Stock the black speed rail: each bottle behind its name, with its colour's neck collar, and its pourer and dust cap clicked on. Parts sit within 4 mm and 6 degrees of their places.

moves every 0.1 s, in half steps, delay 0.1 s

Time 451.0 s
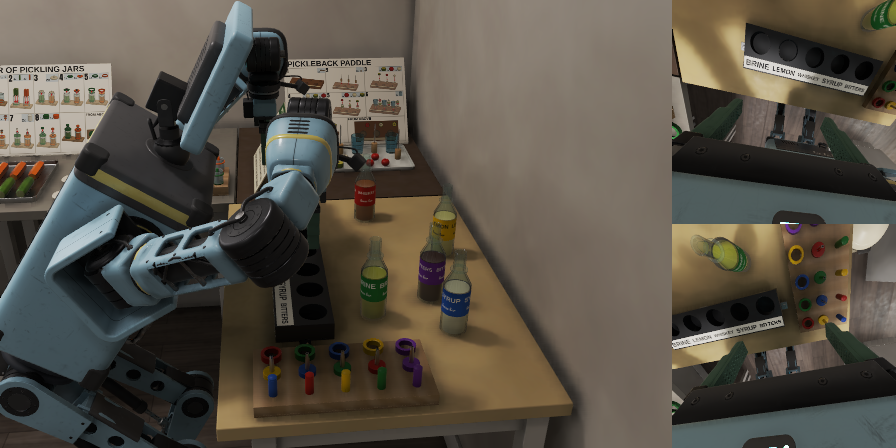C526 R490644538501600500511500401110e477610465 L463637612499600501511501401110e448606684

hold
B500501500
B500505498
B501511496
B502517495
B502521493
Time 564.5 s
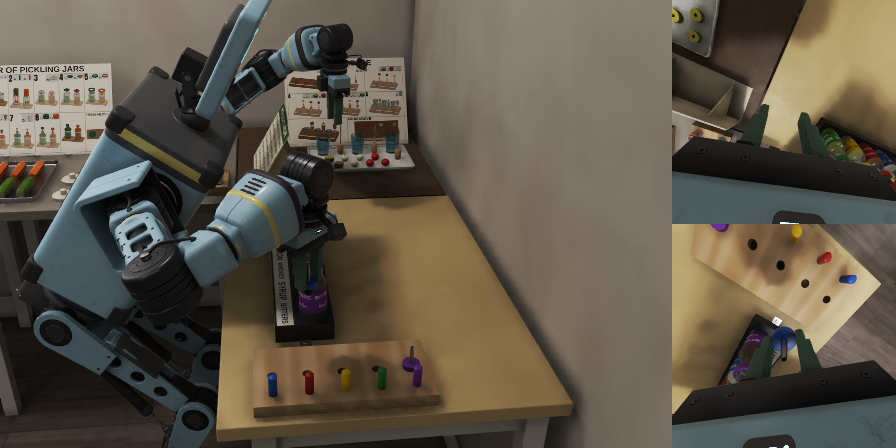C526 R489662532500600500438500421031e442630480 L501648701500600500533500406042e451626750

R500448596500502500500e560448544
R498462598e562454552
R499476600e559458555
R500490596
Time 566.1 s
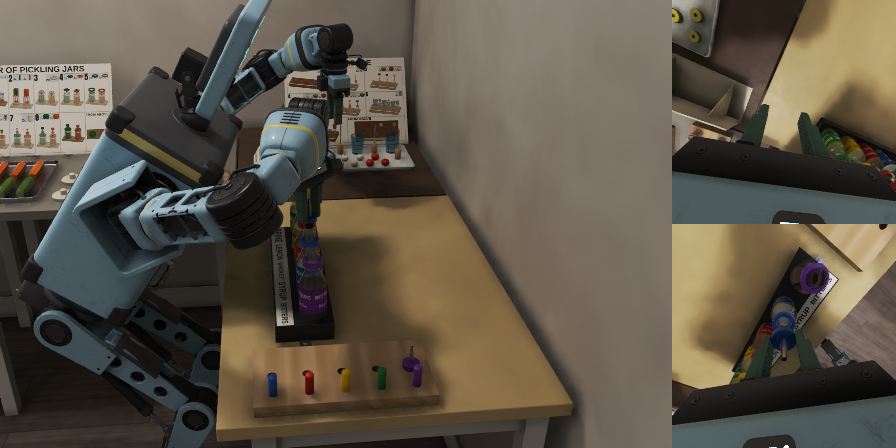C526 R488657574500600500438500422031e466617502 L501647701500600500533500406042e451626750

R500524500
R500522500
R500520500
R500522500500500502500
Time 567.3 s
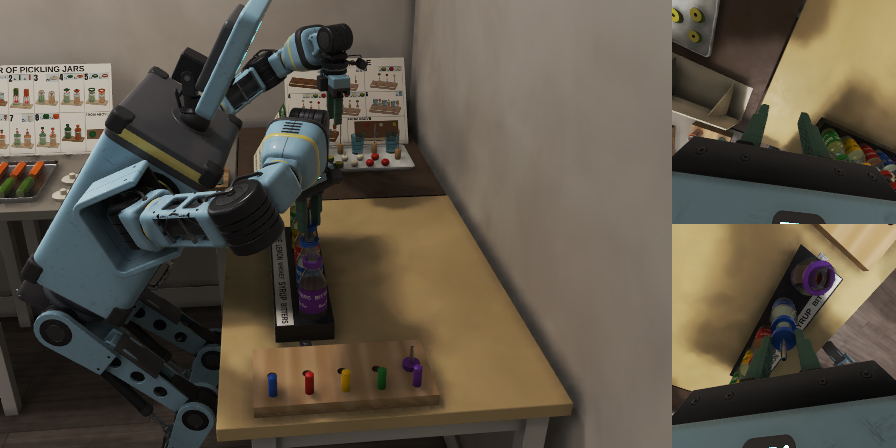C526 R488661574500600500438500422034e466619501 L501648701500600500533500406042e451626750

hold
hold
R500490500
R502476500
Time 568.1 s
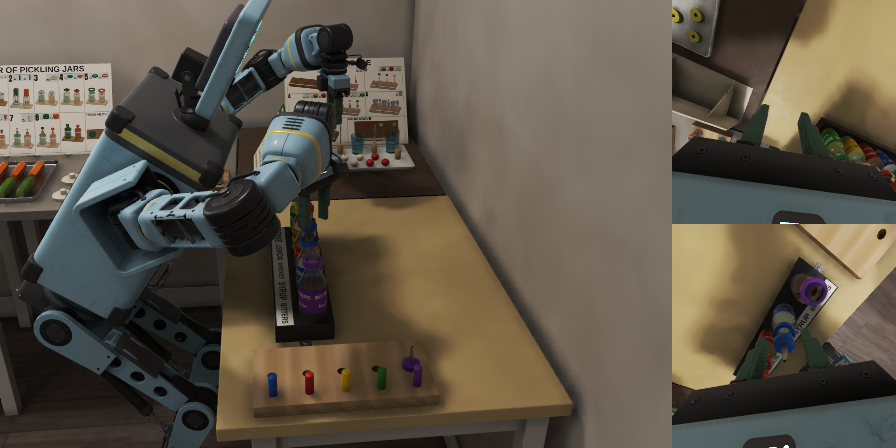C526 R494656567500600500438500422046e464619499 L501647701500600500533500406042e451626750

R562522426
R565532421
R566538423
R566542423
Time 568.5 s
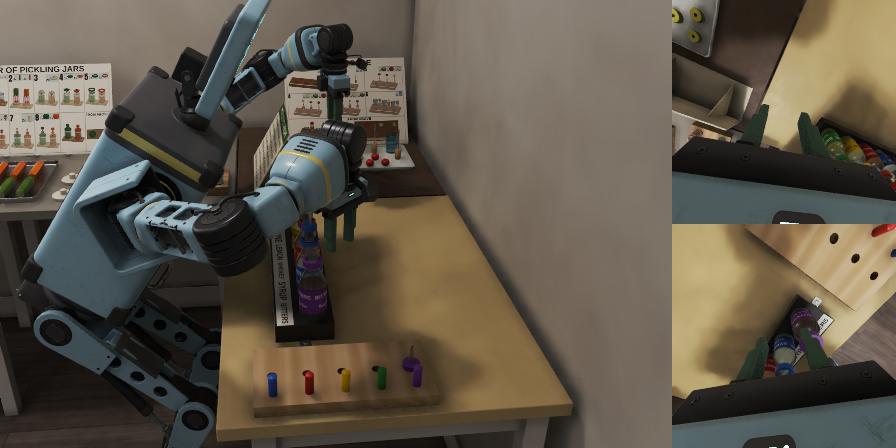C526 R508662551499600500438500422046e460626493 L501648701500600500533500406042e451626750

R564546423
R562550426
R564552425e499522494
R564552425e506518501
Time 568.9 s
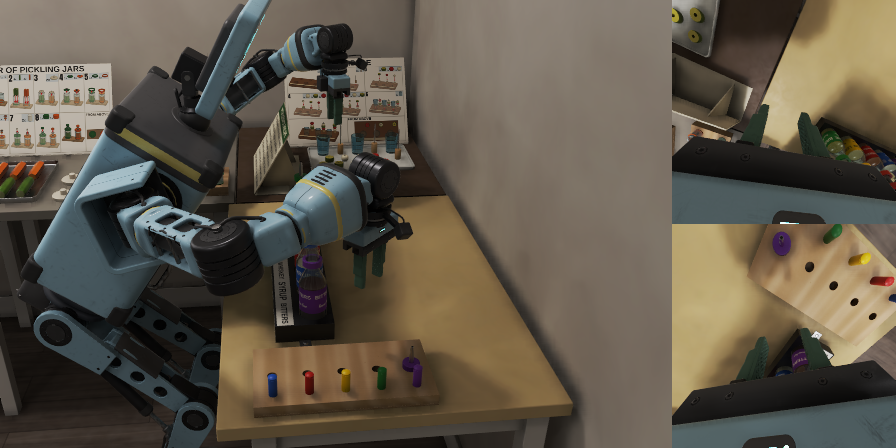C526 R521673534499600500438500422046e460632490 L501648701500600500533500406042e451626750

R560552428e507516503
R559552432e514520507
R553546440e517520511
R545538450
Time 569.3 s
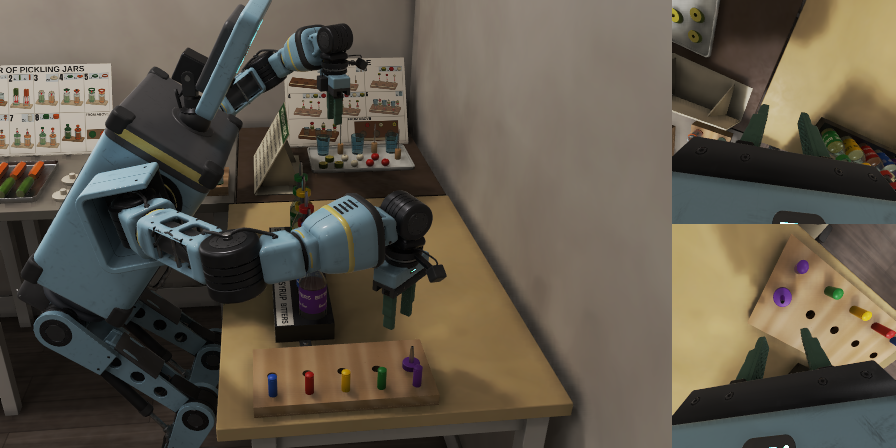C526 R534684519499600500438500422046e462636492 L501647701500600500533500406042e451626750

R530526467
R516510487
hold
hold
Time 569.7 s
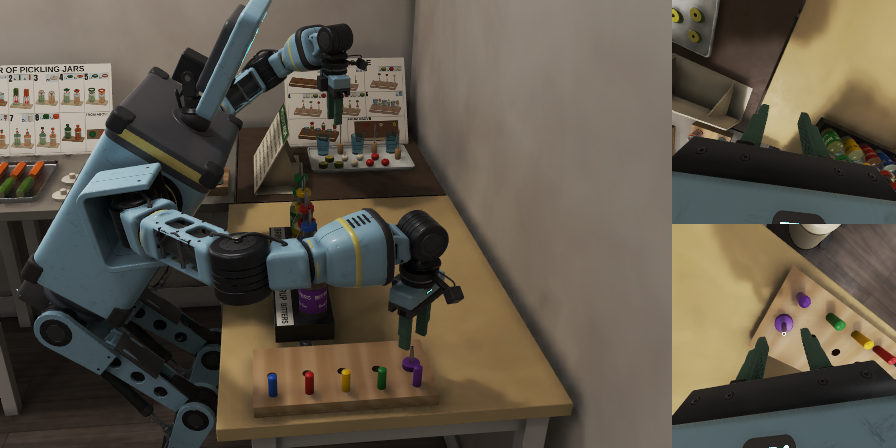C526 R538687514500600500438500422046e464637493 L501648701500600500533500406042e451627749

R500528502
R500556502
R500566500
R500554500
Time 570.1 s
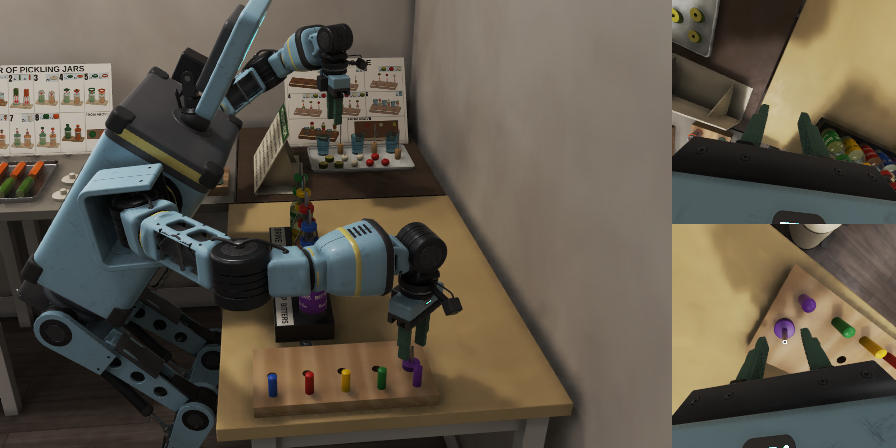C526 R538697514500600500438500422046e464641493 L501648701500600500533500406042e451627749

R498534500
R498516500
R500504500
hold
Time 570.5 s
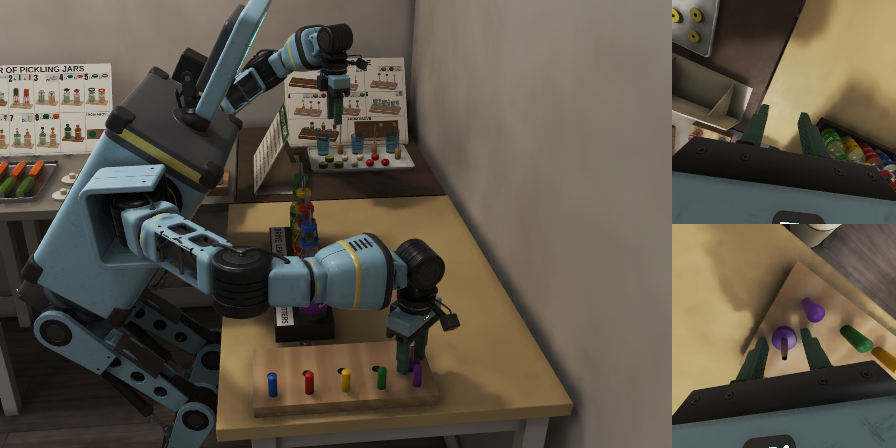C526 R538701514500600500438500422046e464643493 L501648701500600500533500406042e451627749

R500500502500500500460
R500500502500500500460
R500500500500500500460
hold
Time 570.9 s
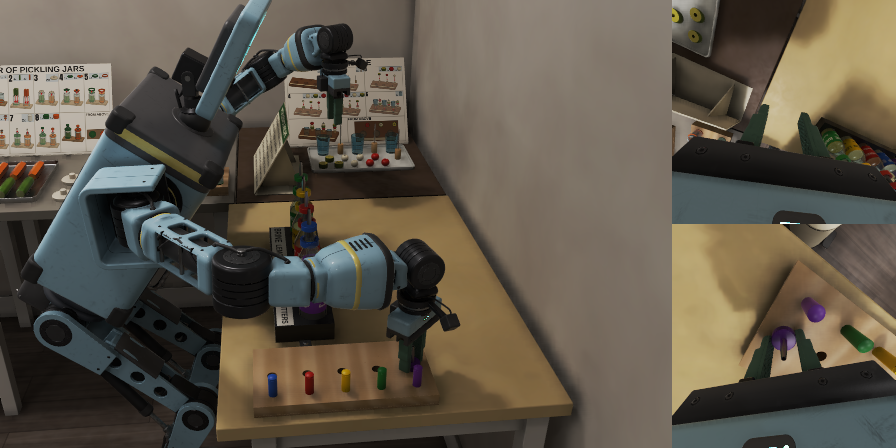C526 R538701514500600500438500422031e464643493 L501648701500600500533500406042e451627749

R500496500
R500474500
R496448503
R479426517
